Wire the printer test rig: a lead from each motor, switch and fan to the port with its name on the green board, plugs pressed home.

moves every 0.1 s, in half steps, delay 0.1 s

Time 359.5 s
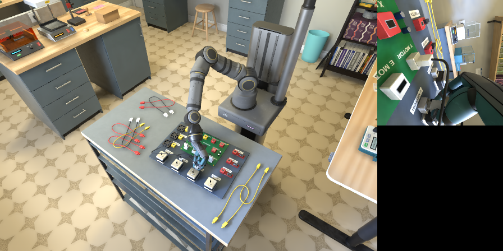C547 R499718386467582454568486428004t507528604i513552605m505538552e514648493

R497506500502500499500
R499506498502518499500
hold
R497508500500508500500
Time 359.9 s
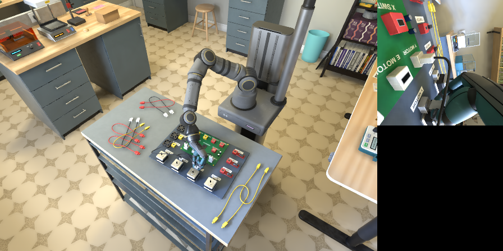C547 R499718386471583452572486432004t507528604i513552605m505538552e513649493

hold
R497506500
hold
Rt508525490i504474488
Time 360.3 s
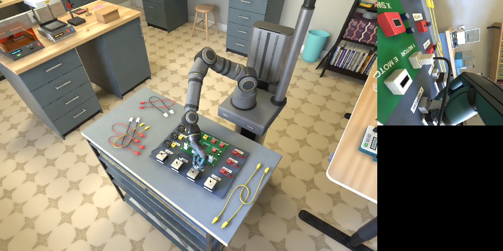C547 R499718386469582452570486430004t507528604i513552605m505538552e513649493

Rt509526489i505473487
hold
hold
R497508500500504500500t509527488
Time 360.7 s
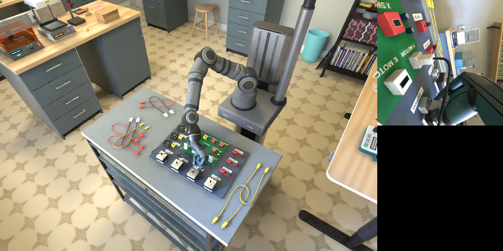C547 R499718386469582452570486430004t507528604i513551605m505538552e514649493

R497508503499510498500
R497510503497514497500
R498510504496516495500
R497512503497512497500
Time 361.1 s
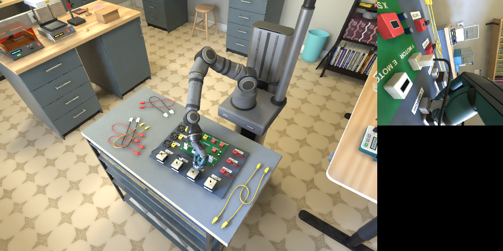C547 R499718386467582453565484426003t505529603i513551605m505538552e513649494

R496512501
R494514499
hold
R493514501
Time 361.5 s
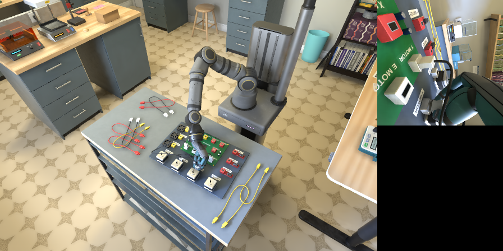C547 R500719386466582453563483424003t504529603i513551605m505538552e513649495

R493516501
hold
hold
R496500498
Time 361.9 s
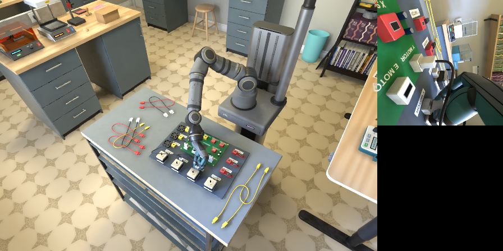C547 R500719386466582453563483424002t503530603i513552605m505538552e513650495

hold
hold
R496504501
hold
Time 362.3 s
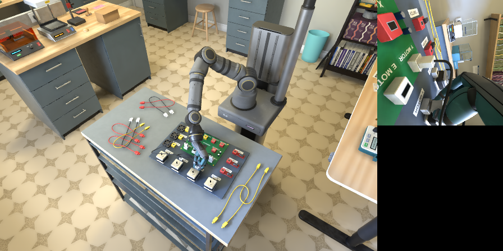C547 R500719386466582454563483424003t504529603i513551605m505538552e513649495

hold
R494504502t511524490
R491504502501502494500t510523491i504475489
R491506502501502492500
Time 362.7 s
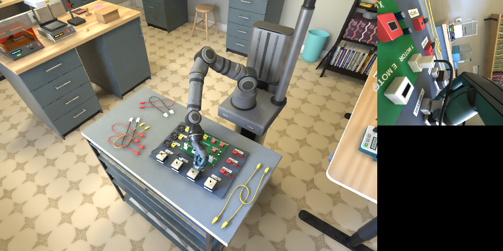C547 R500719386467582454563483424003t504529603i513552605m505538552e513649495

R491508502501502492500t510522492i504476490
R491508502501504492500t510521492
R493508501501518494500
R493508501500522497500
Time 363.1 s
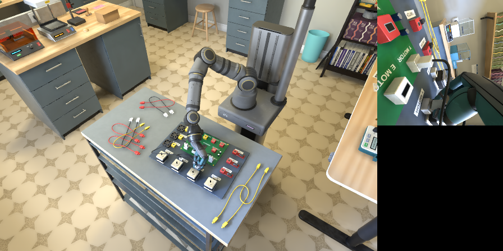C547 R499719386470584454561480423003t505530603i513553606m505538552e513650495

R493508501500506500500t510520493
R490508500500482500500i504476490
R488508502500466500500
R488508502502468499500
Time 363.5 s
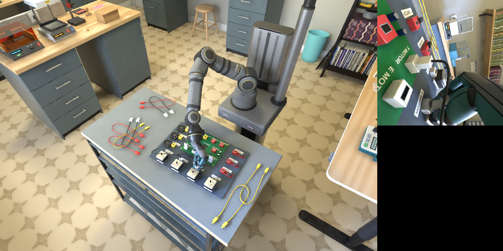C547 R499719386471584454561479424003t504530603i513552606m505538552e513650495

R493508501503494500500
R494508499503516500500
R496508501501520502500
hold
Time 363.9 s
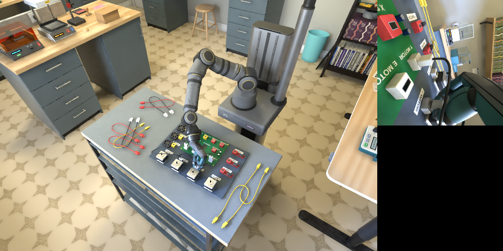C547 R499719386472584453563479425003t505530603i513553606m505538552e512651495

R493508501500504500500
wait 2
Rt510524490i505472487
Rt510526489i505471486
Ri505470485
hold
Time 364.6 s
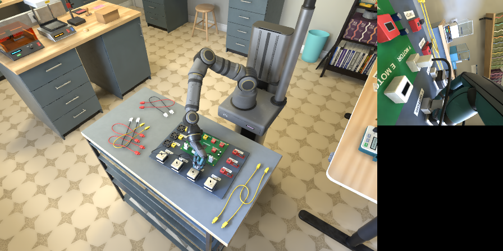C547 R499719386471584453562479424003t505530603i513552606m505538552e512651495

hold
R493510501
R491512502499500498500
R490514503497500497500
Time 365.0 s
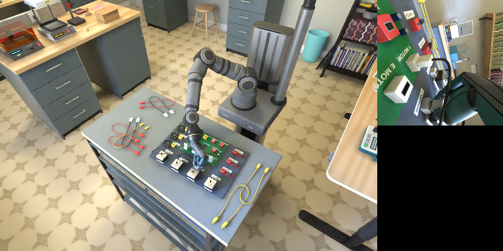C547 R499719386471584453562479424002t505531603i514553606m505538552e512651495

R490514503
R491516502
R491516502
R490516500
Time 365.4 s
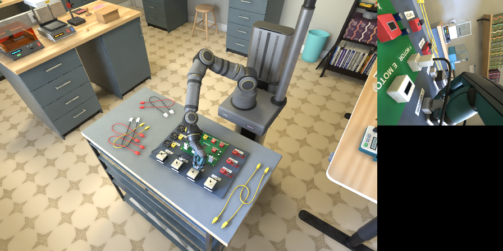C547 R499719386473583452562477425002t504531603i514553606m505538552e511652496

R491512502
R490514500
R490516500
R490516500
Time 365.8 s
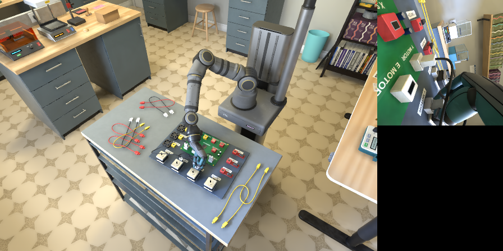C547 R499720387473583452562477425001t504532603i514553606m505538552e511653496

R490516500
R490516500
hold
hold
R496502498500500500500
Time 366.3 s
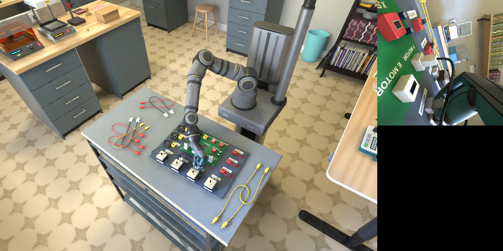C547 R499720387473583452562477425001t503532602i514553606m505538552e511653496

hold
R496502498
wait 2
R499500498
hold
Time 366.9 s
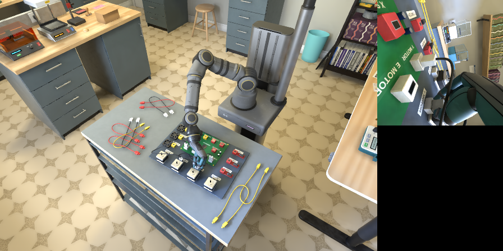C547 R499720386473583451562476425001t504531603i515553606m505538552e511653496

hold
hold
R500500500
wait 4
Rt511523490i503473487m500499501
Rt510509497i501487495m500499504
Rt509493501i499504499m500499506
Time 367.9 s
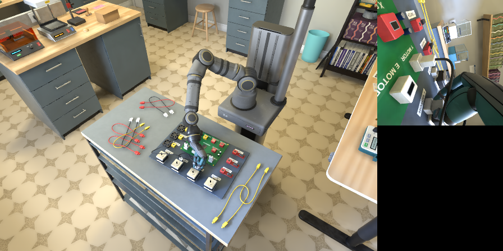C547 R499720386473583452562477425002t504530603i515552606m505538552e511653496

Rt508487501i498510499m500498507
Rt509487501i498511499m500499507
Rt505489501i498509500m500500505
Rt501496500i499503500
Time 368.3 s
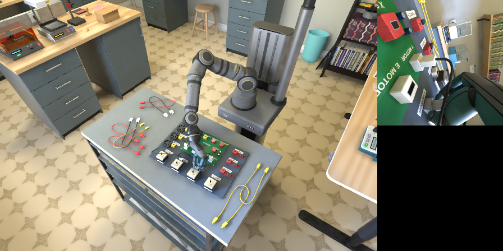C547 R499720386473583452562477425017t513518604i513561605m505536561e511653496

hold
R496502501i500498500
R491506502t499501500
R492502506502502499500
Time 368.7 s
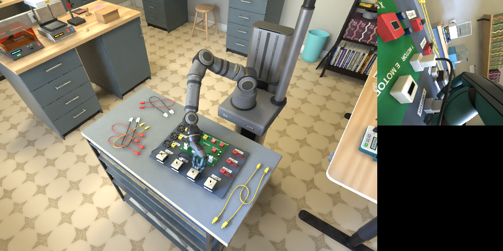C547 R499720386473583452562477425021t513516604i512562605m505536562e511653496

R498488510
R507466518
R517442530
R516426541502502499500
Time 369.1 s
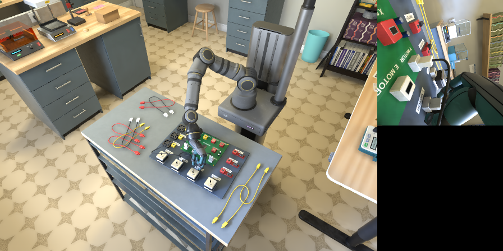C547 R499717389473584452561477424020t513517604i513562605m505536562e512651498

R511420548505504496500
R494424553512508490500
R476432556519514482500
R458444560524520475500
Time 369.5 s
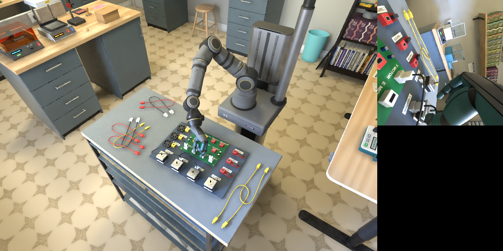C547 R500704398474586457558478421020t513517604i513562605m505536562e520641504

R450458562526522471500
R446474564524524470500
R445486565524524470500
R445496565523526468500
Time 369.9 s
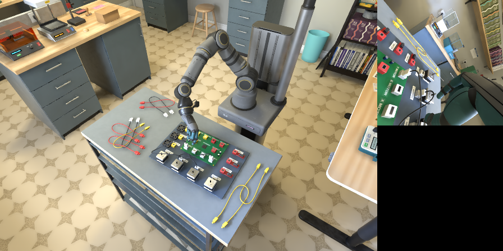C547 R492697409485595473543482411020t513517604i513562605m505536562e528633504

R445500565522526470500
R443502567519528469500
R440504569517530471500
R440508572516532469500
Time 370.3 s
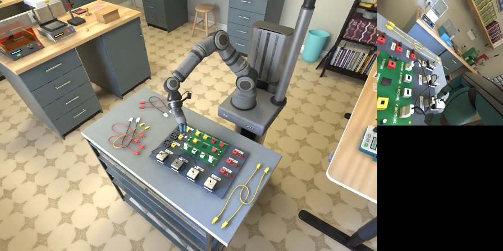C547 R483697422500599487525487404020t513517604i513562605m505536562e528633503

R440514572514532470500
R438518576513532471500
R438522579511534473500
R435524581510536474500
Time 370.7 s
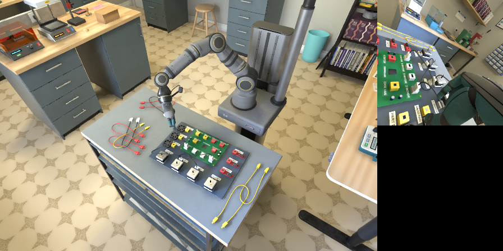C547 R471700437519598494500494400020t513517604i513562605m505536562e524637505

R436528583508538475500
R434528584506540479500
R434528587506542482500
R433528588507542484500
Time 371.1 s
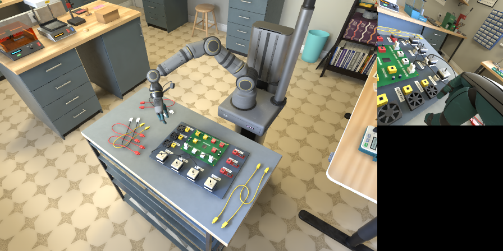C547 R461704450530595493479499402020t513517604i513562605m505536562e521641507

R431530590506542485500
R429530591506542485500
R432530591506542488500
R439526580505538491500
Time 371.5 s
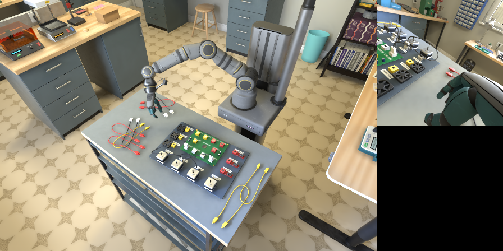C547 R448710468537592487452507413020t513517604i513562605m505536562e515649511

R454520563504530492500
R470512540502520496500
R485506520
hold
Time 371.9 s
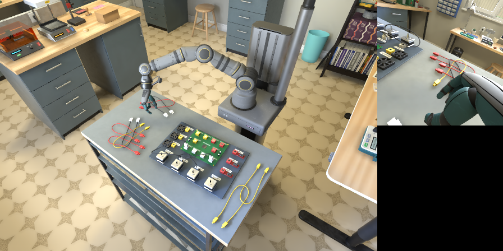C547 R441713477538591482440510421020t513517604i513562605m505536562e513653513

hold
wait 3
R505500506499506498500
R511502514495512497500
R519504526487520493500
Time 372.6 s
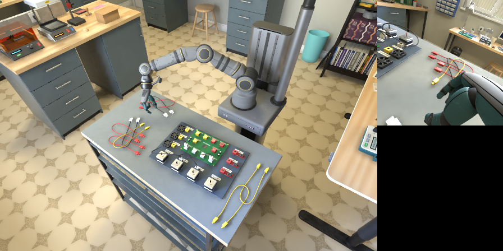C547 R441713477538591482439510421020t513517604i513562605m505536562e513653513

R525506534481524490500
R525506537475524485500
R523506535472522481500
R520506530468520480500
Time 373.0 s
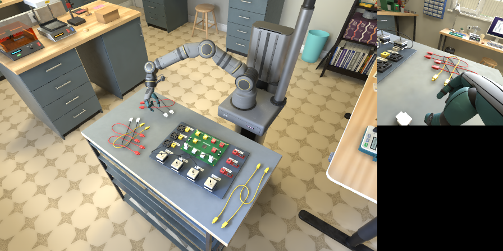C547 R445714483540585465429505430020t513517604i513562605m505536562e518650521

R517506527467518478500
R515506524467516478500
R515506521468514480500
R511506517475510485500
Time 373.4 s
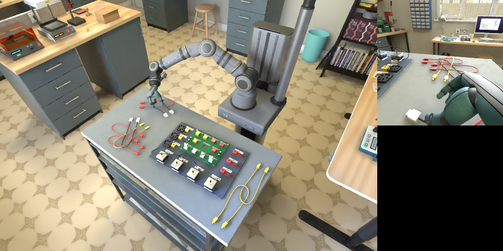C547 R448714486545572447422502437020t513517604i513562605m505536562e519653526

R509504511480508488500
R504502505
hold
hold
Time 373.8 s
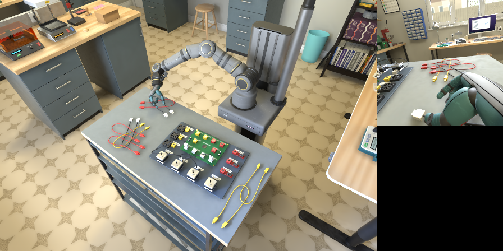C547 R450715489547560436419501441020t513517604i513562605m505536562e519657530

hold
R504504492499500498500
R510510484496500498500
R519520472492500496500
R523528465489500493500
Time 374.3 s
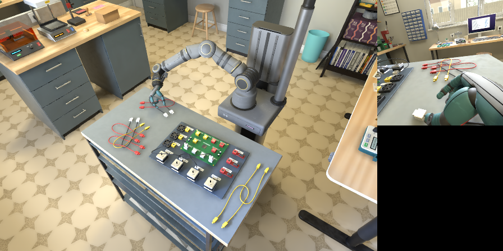C547 R451715488548559435419501441020t513517604i513562605m505536562e519657531

R523532465489500493500
R519532469492502493500
R514530479
R508528488
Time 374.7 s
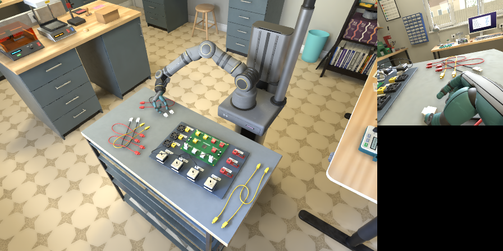C547 R455720482550553431419500441020t513517604i513562605m505536562e519659532

R505522493
R502514496
R500508497
hold
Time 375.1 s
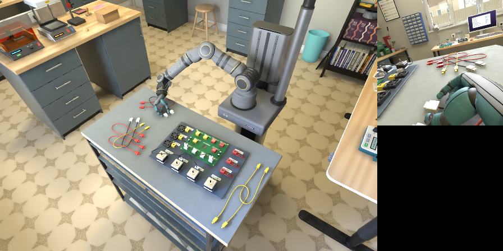C547 R456725480550552431419500442019t513517604i513562605m505536562e519660532

hold
Rt499502500i500498500
Rt499504500i500496500
hold
Rt499505500i500496500
Rt499504500i500496500
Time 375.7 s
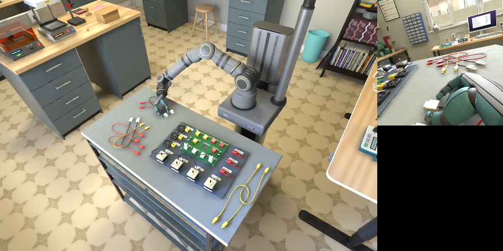C547 R456725480550552431419500442016t514520605i513560605m505536562e519660532

Rt499504500i500496500
Rt499504500i500495500
Rt499504500i500495500
Rt499504500i500495500
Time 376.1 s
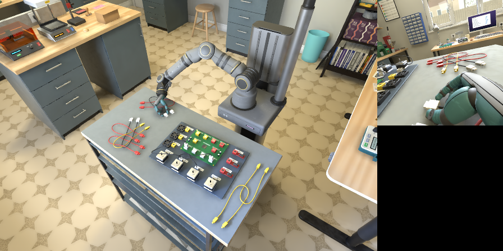C547 R456725480550552431419500442010t514524605i513556606m505536562e519660532

Rt499505500i500494500
Rt499505500i500494500
Rt499503499i500496499
Rt500508497i501491497m500500498
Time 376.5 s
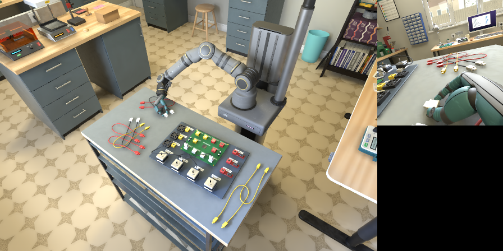C547 R456725480550552431419500442007t514526605i513553607m505537562e519660532

Rt500513495i501487494m500500497
R500500500t500514495i501486495
R500494500t500515495i502486495m500500497
R502484499m500500497
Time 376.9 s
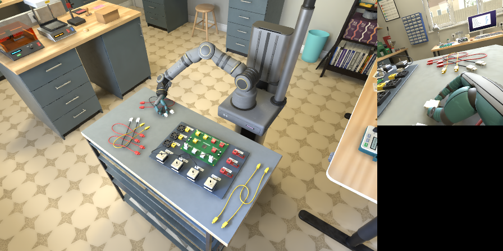C547 R456725480550552431419500442005t514527604i513552605m505537560e519660532

R505466491t501512496i502488496
R509450482t501507498i501492498m500500497
R511446478t500506498i500493498
R511454478m500500497
